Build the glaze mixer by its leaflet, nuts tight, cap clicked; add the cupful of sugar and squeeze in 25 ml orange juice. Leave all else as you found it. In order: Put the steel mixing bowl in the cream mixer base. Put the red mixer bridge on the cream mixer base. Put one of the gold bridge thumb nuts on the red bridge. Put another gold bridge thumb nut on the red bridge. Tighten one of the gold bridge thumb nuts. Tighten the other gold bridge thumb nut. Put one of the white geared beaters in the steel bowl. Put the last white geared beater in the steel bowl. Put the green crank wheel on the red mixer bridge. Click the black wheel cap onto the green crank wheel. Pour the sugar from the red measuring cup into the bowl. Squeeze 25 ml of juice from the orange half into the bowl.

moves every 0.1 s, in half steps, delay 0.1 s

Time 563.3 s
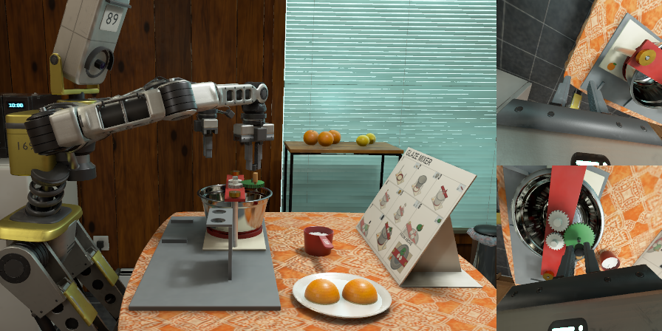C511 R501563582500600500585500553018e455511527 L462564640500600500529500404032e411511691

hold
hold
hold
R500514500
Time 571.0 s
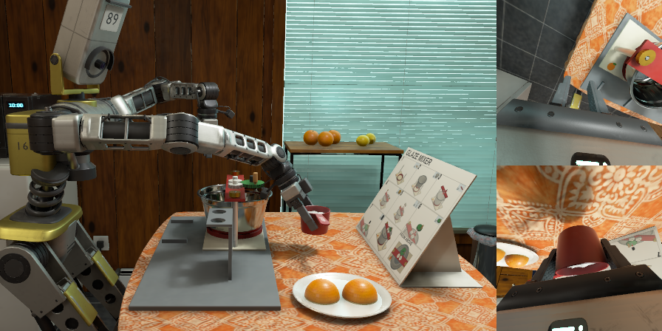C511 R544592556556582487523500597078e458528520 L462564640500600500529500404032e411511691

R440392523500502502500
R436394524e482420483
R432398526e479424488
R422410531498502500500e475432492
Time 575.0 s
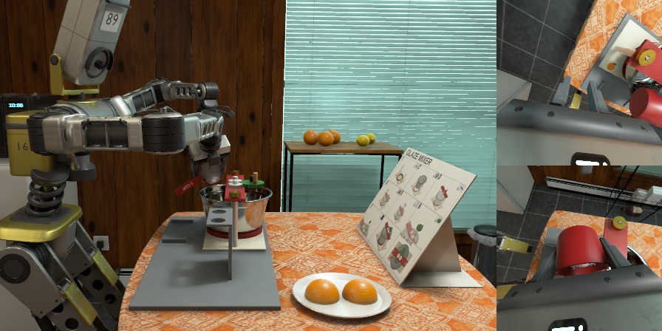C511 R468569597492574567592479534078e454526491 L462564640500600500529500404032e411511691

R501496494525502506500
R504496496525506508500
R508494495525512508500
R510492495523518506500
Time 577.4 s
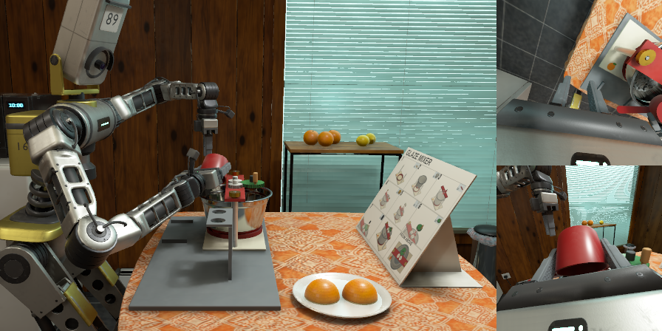C511 R473562587534485593592483464078e419580474 L462564640500600500529500404032e411511691

hold
hold
hold
R497504510482484502500e541452486
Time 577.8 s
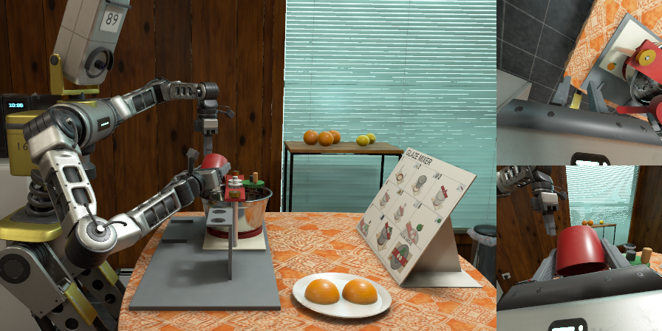C511 R473562587534485593592483464078e419580474 L462564640500600500529500404032e411511691

R494506519464470505500e578406479
R496508520454468506500e589386486
R494510521450474504500e576396501
R492510521444476501500e570404522
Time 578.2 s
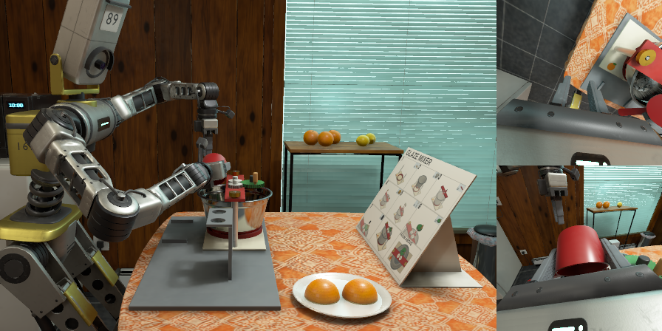C511 R472563591515511598597480487078e432565471 L462564640500600500529500404032e411511691

R490512523437472496500e570408542
R486512521433468492500
R482508518433466490500
R479504516432470486500
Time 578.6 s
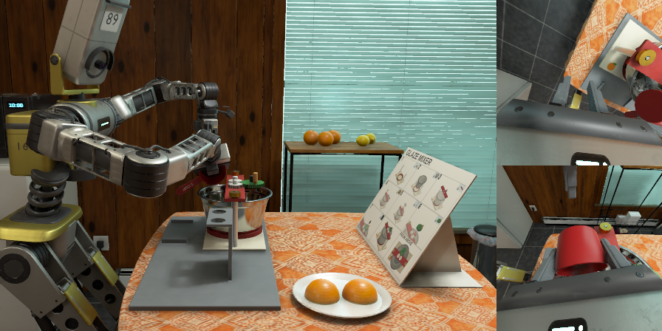C511 R469566596497554584596477519078e447545479 L462564640500600500529500404032e411511691

R485500513432482484500
R491498509434492480500
R490500503436486476500
R484502495437472473500
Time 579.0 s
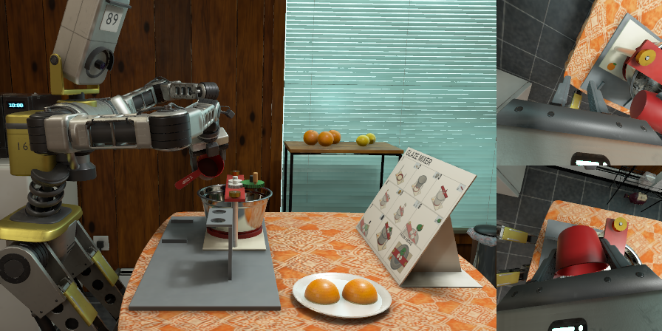C511 R467566598496585552590480539078e456525498 L462564640500600500529500404032e411511691

R477502488439456471500
R480496482449452472500
R500482482470470483500
R528468479487488493500
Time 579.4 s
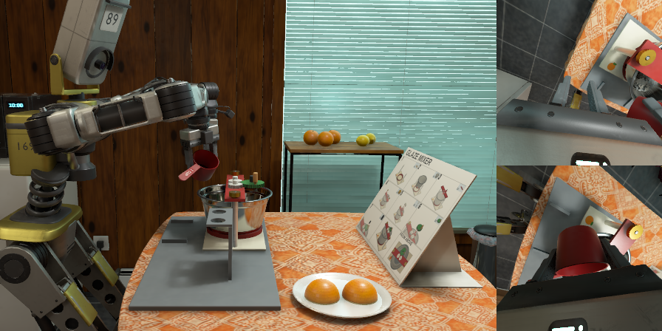C511 R463566595508599509568487572078e456511517 L462564640500600500529500404032e411511691

R559458469491492495500
R585456458489490493500
R598458453489486489500
R604464451487486487500
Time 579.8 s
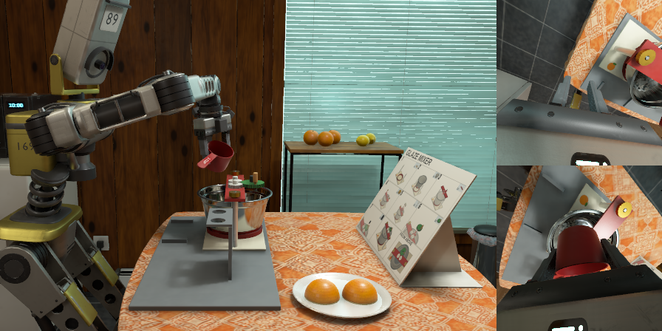C511 R474558589512599503564490577078e455507516 L462564640500600500529500404032e411511691

R606472446487486487500
R608482446487486487500
R610492446487486485500
R608506448487484485500
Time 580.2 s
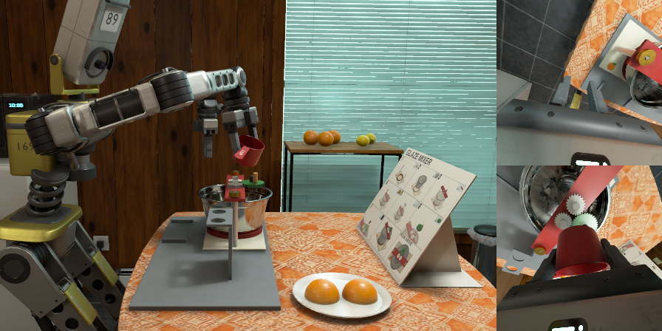C511 R500551576521598495553493585078e454505516 L462564640500600500529500404032e411511691

R606526450489484485500
R600548453489486485500
R589568460488486483500
R577584465490484483500
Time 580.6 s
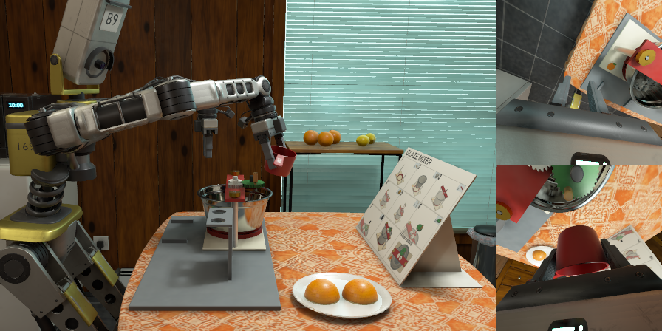C511 R522558566532594489543496590078e456510518 L462564640500600500529500404032e411511691

R568596470490484483500
R560602473490486483500
R556604477490484483500
R554600479493484485500
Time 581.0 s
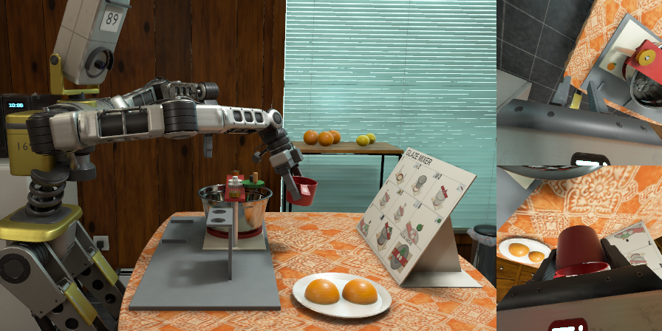C511 R536578559544589486532499595078e458521518 L462564640500600500529500404032e411511691

R549594482495486484500
R541586484495488486500
R527576492
R516566497500498496500
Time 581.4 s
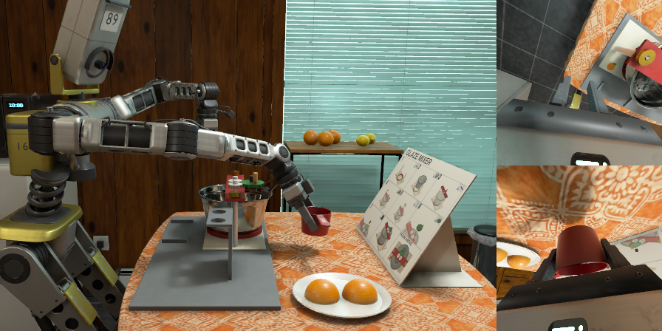C511 R546597554553583486523501597078e458534522 L462564640500600500529500404032e411511691

R506552501
R500540502
R498528502
R500522502
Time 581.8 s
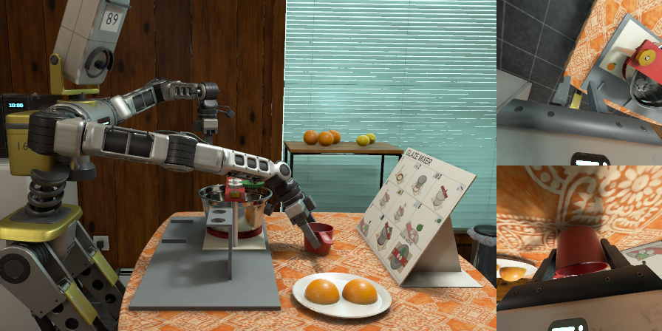C511 R547607554554583486523501597078e456543528 L462564640500600500529500404032e411511691

hold
hold
hold
R498502500500500500520
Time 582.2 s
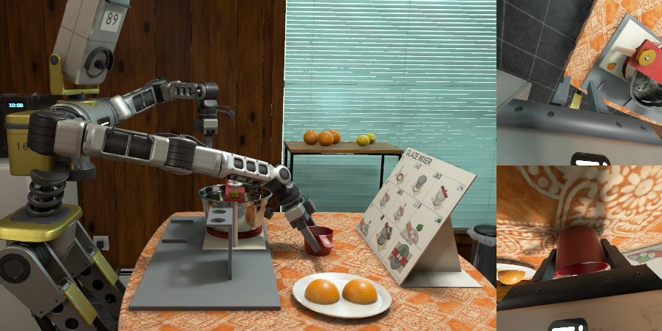C511 R547609554555583486523501597078e455545530 L462564640500600500529500404032e411511691

hold
hold
hold
R498496500
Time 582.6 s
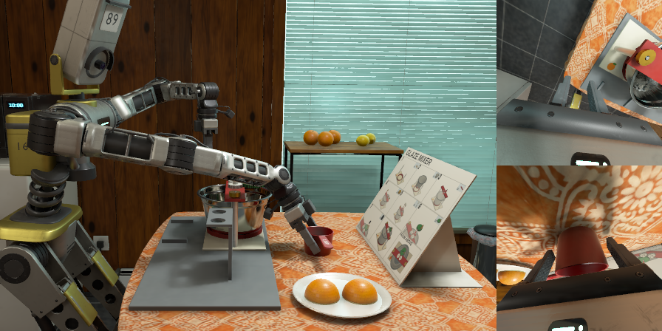C511 R547610554555582486523501597098e456545529 L462564640500600500529500404032e411511691

R490484503
R478468504
R468454507
R464446503498496502500
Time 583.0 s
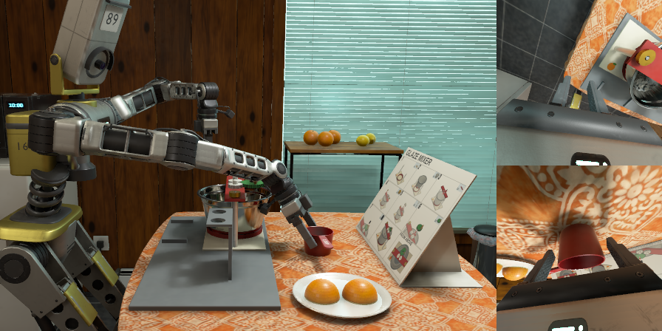C511 R544605555555582486523501597098e457540524 L462564640500600500529500404032e411511691

R465442495490484505500
R472444482481468510500
R485458463469448513500
R495472448459432516500
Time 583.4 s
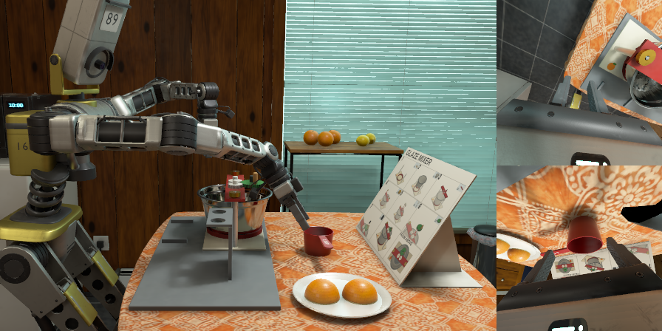C511 R538593552554583487506511599098e458529512 L462564640500600500529500404032e411511691

R499484440457428516500
R498492436457426516500
R498496436459426516500
R500498436459426516500
